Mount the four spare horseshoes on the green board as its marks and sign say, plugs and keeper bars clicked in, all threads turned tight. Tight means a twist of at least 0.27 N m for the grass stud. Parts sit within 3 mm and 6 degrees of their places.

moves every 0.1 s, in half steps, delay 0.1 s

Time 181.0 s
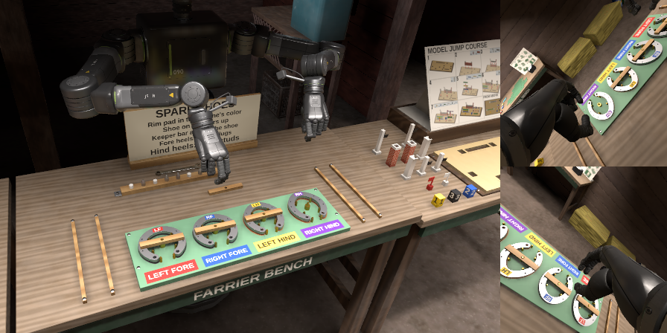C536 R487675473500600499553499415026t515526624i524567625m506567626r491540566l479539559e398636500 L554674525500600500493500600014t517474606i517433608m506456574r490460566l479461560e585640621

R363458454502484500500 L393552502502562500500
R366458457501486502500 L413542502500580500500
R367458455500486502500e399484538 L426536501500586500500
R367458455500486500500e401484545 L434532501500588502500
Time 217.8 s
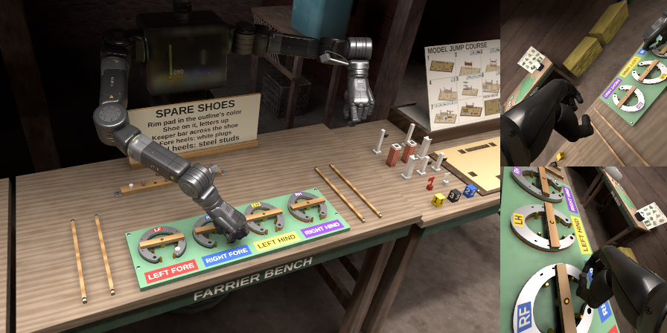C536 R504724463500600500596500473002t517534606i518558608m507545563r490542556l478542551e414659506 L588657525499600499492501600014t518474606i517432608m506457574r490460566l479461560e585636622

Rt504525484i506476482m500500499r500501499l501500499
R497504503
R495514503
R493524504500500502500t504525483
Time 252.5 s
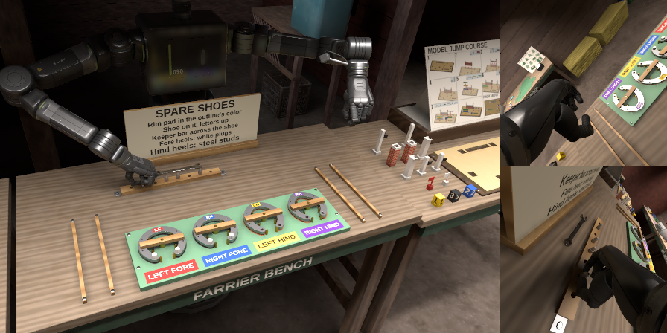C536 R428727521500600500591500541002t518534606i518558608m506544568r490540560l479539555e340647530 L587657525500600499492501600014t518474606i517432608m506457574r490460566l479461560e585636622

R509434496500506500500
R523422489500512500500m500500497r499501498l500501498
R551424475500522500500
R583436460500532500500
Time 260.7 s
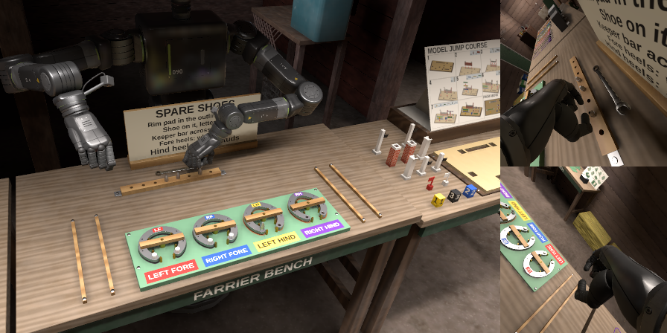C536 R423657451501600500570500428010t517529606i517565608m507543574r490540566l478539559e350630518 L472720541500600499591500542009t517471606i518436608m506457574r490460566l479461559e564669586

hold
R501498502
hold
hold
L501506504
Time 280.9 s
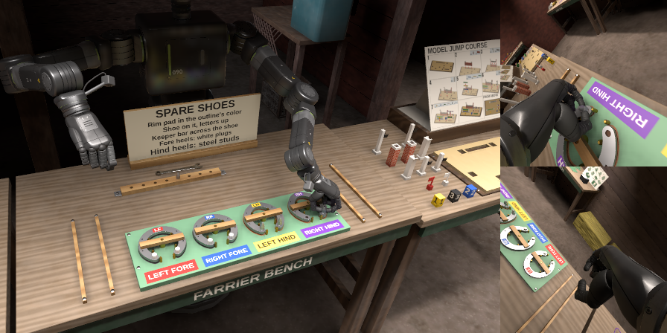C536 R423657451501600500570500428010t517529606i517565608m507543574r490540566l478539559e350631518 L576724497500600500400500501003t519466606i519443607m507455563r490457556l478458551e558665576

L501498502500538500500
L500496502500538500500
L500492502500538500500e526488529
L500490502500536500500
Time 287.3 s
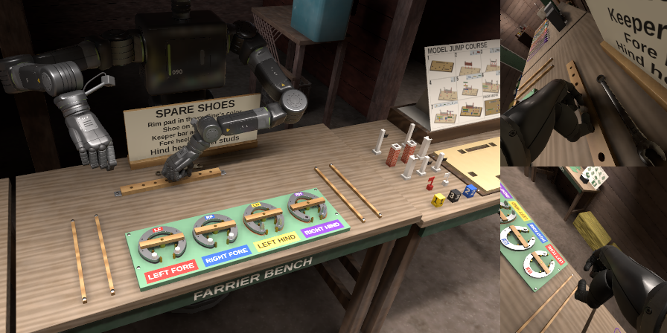C536 R423657451501600500570500428010t517529606i517565608m507543574r490540566l478539559e350631518 L455729534499600501591500541008t518470606i518437608m507456574r490459566l479460560e550670572

Lt500498500i500505500
Lt500502500i500501500
Lt501499498i501503498m500500499r500500499l500500499
Lt501495497i501505497m500500497r500500497l500500497
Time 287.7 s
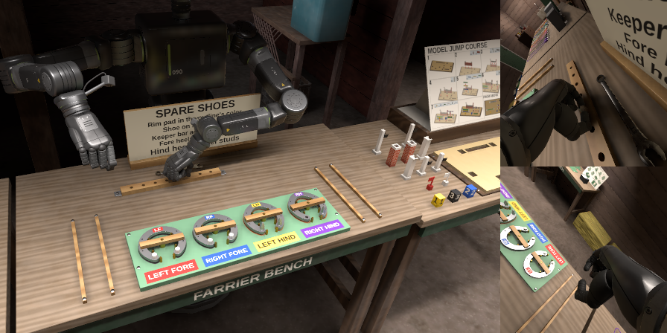C536 R423657451501600500570500428010t517529606i517565608m507543574r490540566l478539559e350631518 L455728534499600501591500541003t517467607i518442608m507456574r490459566l479460560e550670572

Lt501493497i501506497
Li501507497m500500497r500500497l501500497
Lt500493497m500500497r500500497
L501492502i501508497m500500497l501499498
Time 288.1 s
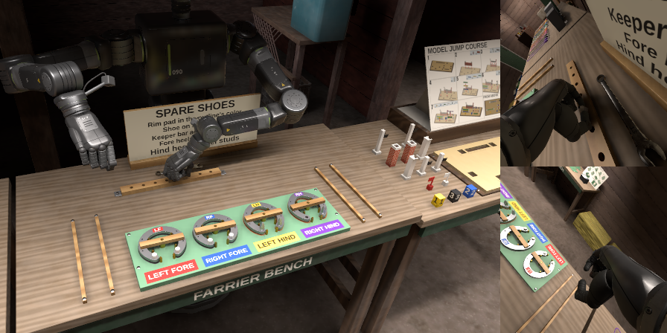C536 R423657451501600500570500428010t517529606i517565608m507543574r490540566l478539559e350631518 L455729534499600501591500541002t518466606i518442608m507456571r490460563l479460556e550670572

L501482502t500492497m500500497r500500497l500500498
L501464502498498500500
L501446502498496500500i502508495m500500497r500499497l500500498
L506428499500488500500
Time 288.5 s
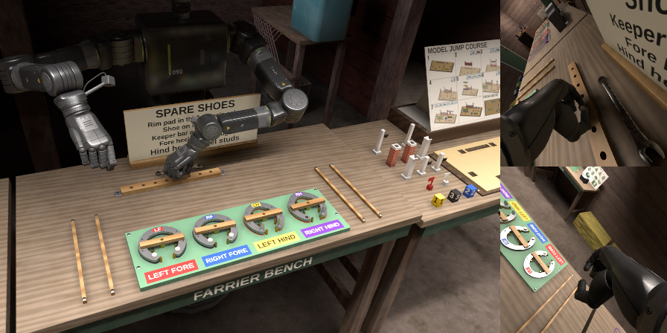C536 R423657451501600500570500428010t517529606i517565608m507543574r490540566l478539559e350631518 L455725534499600500591500541002t517466606i518442608m507456567r491460559l479460554e550669571

L515416497500476500500m500500497r499499498l500499498
L535408490500462500500
L562410480500450500500e538460513
L587422469500440500500m500499499r500499499l500499499e546462525
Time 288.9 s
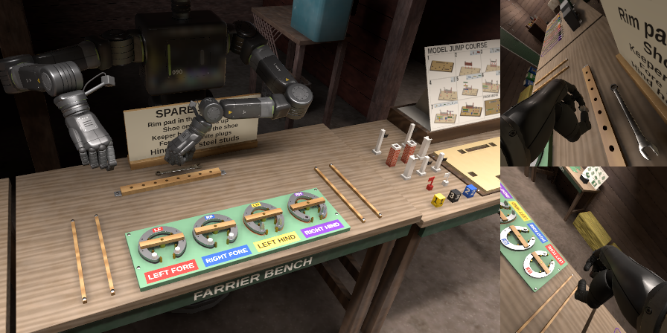C536 R423657451501600500570500428010t517529606i517565608m507543574r490540566l478539559e350631518 L458710533499600500584501555002t517466606i519443608m507456564r490459557l479459552e554663571

L601444462502434500500e546472533
L606468461502430500500e538488538
L606486461500430500500e531496536
L603494462500428498500e524500530
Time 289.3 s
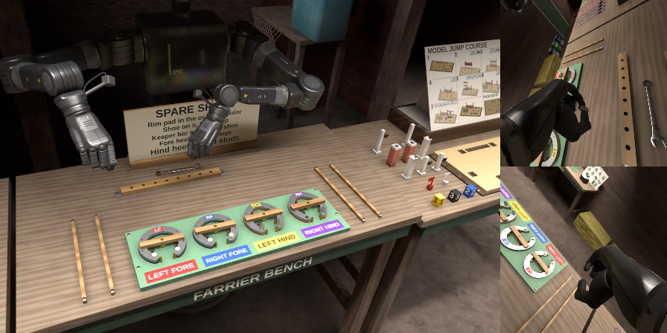C536 R423657451501600500570500428010t517529606i517565608m507543574r490540566l478539559e350630518 L477698525499600500552500586002t517466606i519443608m507455563r490458556l478458551e563658577

L604500460500426498500e517502523
L599500462500428498500e509502514
L599500463500426498500e506502508
L596498465500426500500e501500502
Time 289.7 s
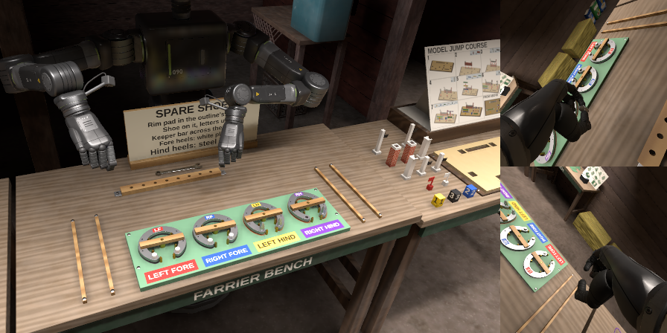C536 R423657451501600500570500428010t517529606i517565608m507543574r490540566l478539559e350631518 L497698517499600500504500600002t517466606i519443608m507455563r490458556l478458551e567658583

L597500463500426500500
L599498463500426498500
L599500463500426498500
L599498463500426498500
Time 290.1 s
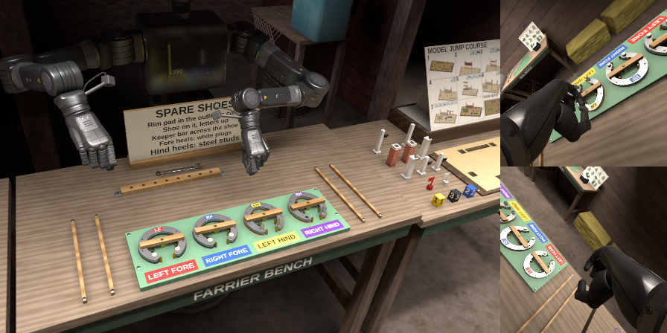C536 R423657451501600500570500428010t517529606i517565608m507543574r490540566l478539559e350630518 L517698509499600500455499589002t517466606i519443608m507455563r490458556l478458551e567658583

L599500463500428498500e487494478
L604502460500428498500
L608508459500430498500t502493497r500499500
L606522461500432500500
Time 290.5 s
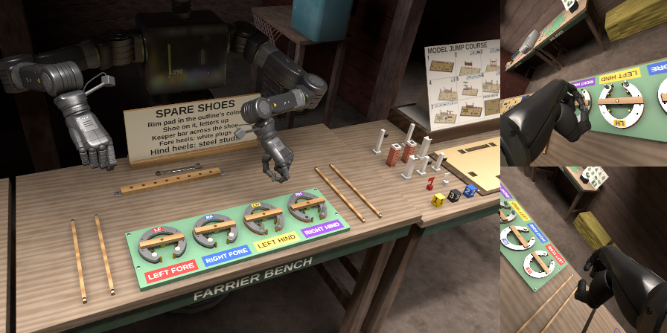C536 R423657451501600500570500428010t517529606i517565608m507543574r490540566l478539559e350630518 L537698501499600501417499555002t517466606i519443608m507455563r490458556l478458551e564658579

L603542462498434500500
L588562467499442498500
L565576476500452498500
L538576488500464498500
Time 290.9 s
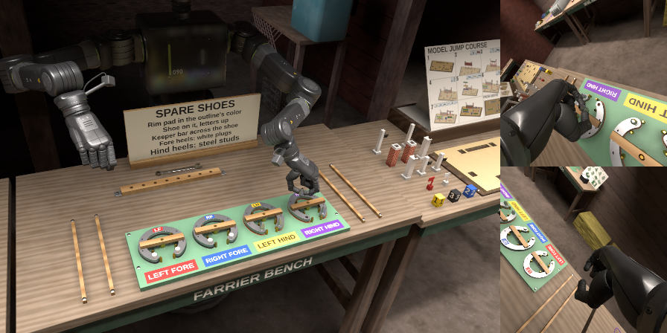C536 R423657451501600500570500428010t517529606i517565608m507543574r490540566l478539559e350630518 L558706493499600500401499513002t518466606i519443608m507455563r490457556l478458551e557659572

L517566496498474500500e464516477
L506544499498486500500
L504518501
hold
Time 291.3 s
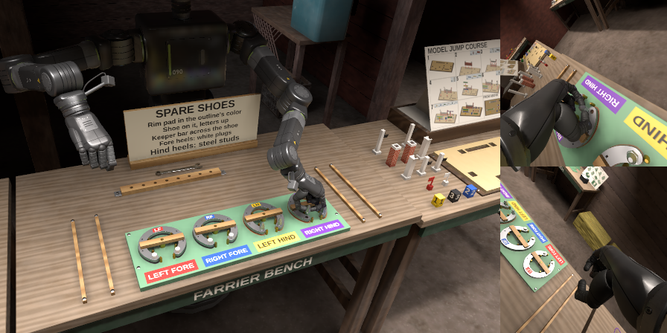C536 R423657451501600500570500428010t517529606i517565608m507543574r490540566l478539559e350630518 L563719491499600500400499493002t518466606i519443608m507455563r490457556l478458551e550663568

hold
hold
L498506501499500498500
L496514499
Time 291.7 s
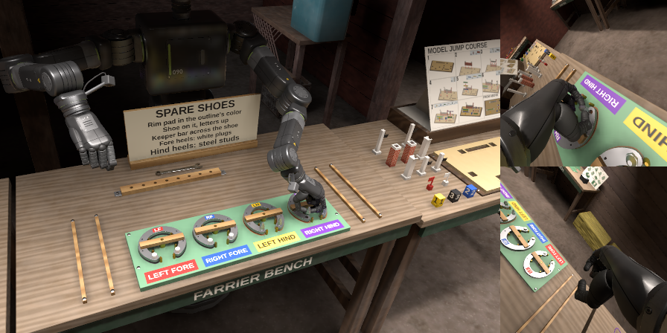C536 R423657451501600500570500428010t517529606i517565608m507543574r490540566l478539559e350630518 L563720491499600500400499493002t518466606i519443608m507455563r490457556l478458551e550663568

L496518499
L500514500
L501510502
L500508502500502502500
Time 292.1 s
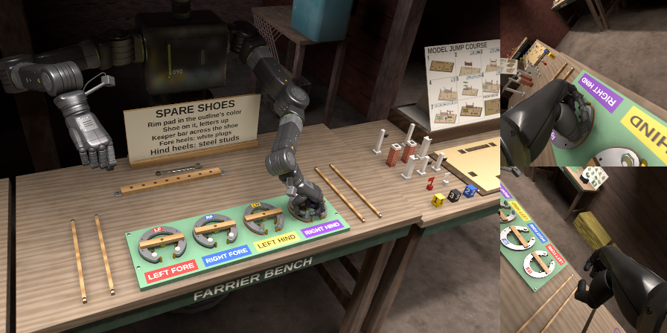C536 R423657451501600500570500428010t517529606i517565608m507543574r490540566l478539559e350630518 L562723491501600500400501492002t518466606i519443608m507455563r490457556l478458551e548664567

L500508502500514502500
L500506502500528500500
L501504502500536500500
L501504502502538500500
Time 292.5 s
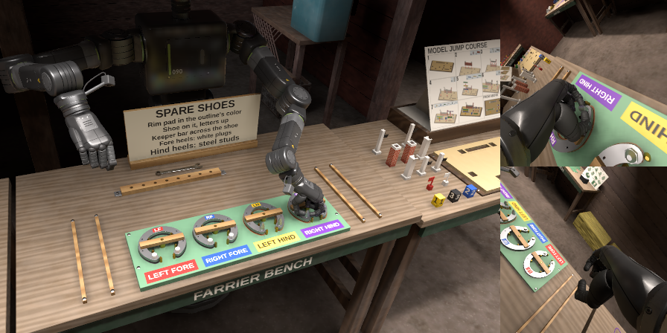C536 R423657451501600500570500428010t517529606i517565608m507543574r490540566l478539559e350630518 L562723491501600499400501504002t518466606i519442607m507455563r490457556l478458551e550665569

L500502502502540500500
L500500502500540500500
L500496502500538500500
L500492502500536500500
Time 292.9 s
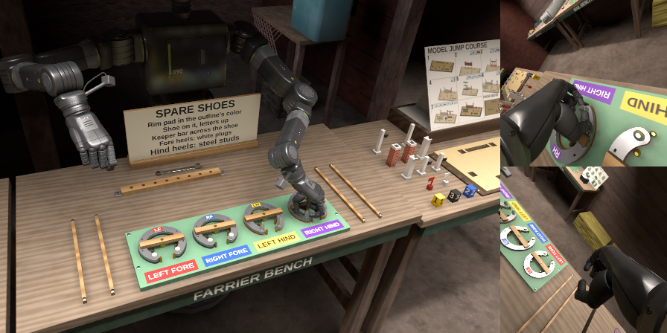C536 R423657451501600500570500428010t517529606i517565608m507543574r490540566l478539559e350630518 L563723491501600500405501530002t518466606i519442608m507455563r490457556l478458551e556665575

L500492502500524500500e519490515
hold
hold
hold
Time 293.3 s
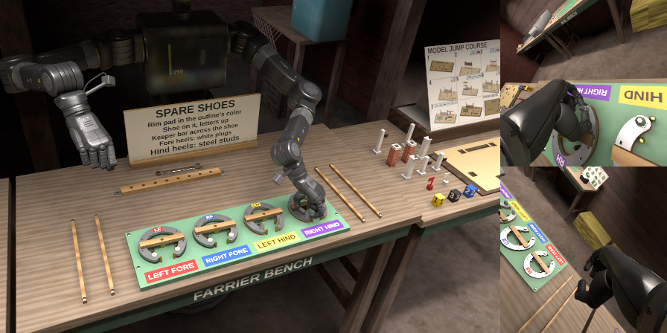C536 R423657451501600500570500428010t517529606i517565608m507543574r490540566l478539559e350630518 L563723491501600500410501543002t519466606i519442608m507455563r490457556l478458551e560664578

Lt500496499i500504498
L500494502500500502500t500501500i500501500
Li500499500
L501496502t500502499i500498499
Lt500502500i500498499
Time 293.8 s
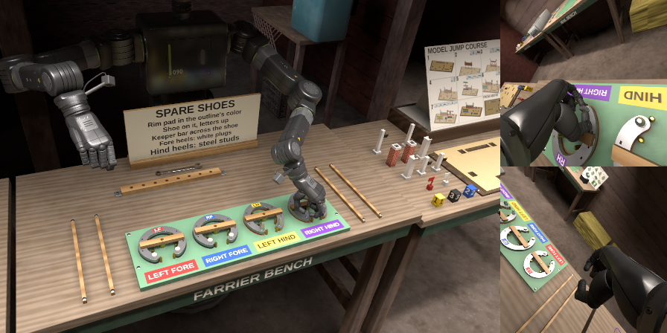C536 R423657451501600500570500428010t517529606i517565608m507543574r490540566l478539559e350630518 L563722490500600500410500543004t518467607i519441609m507455563r490457556l478458551e560664578

Lt500503500i500497500
Lt500503500i500495500m500501504r500501502l500501503
Lt499502500i499496500m500501506r500502506
Lm500500506r500501505l501502506
Lm499500506
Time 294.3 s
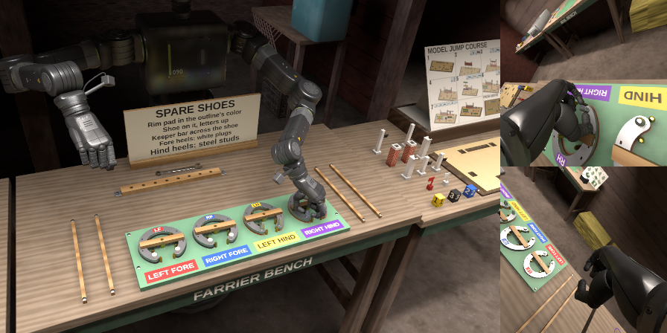C536 R423657451501600500570500428010t517529606i517565608m507543574r490540566l478539559e350630518 L563722490500600500410500543010t518471606i518436608m507456566r490458559l478459553e560664578

L501494502m499501505r500500502l500500503
L500484502m500501504r500500502l500500502
L500470502m500500502l500500502
L501456504r500500502
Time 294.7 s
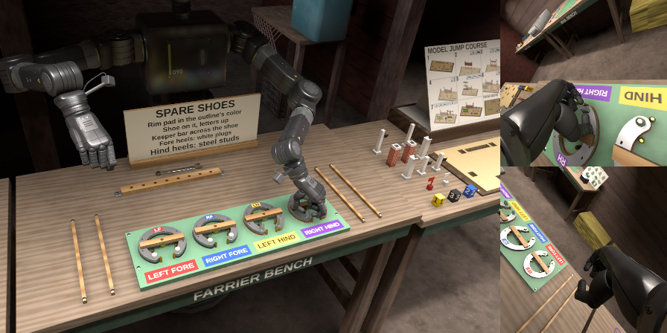C536 R423657451501600500570500428010t517529606i517565608m507543574r490540566l478539559e350630518 L563721490500600500410500543010t518471607i518435608m506457573r490459563l478460558e561663578

L501444504
L501436502
L501446502r500501501
L501470502
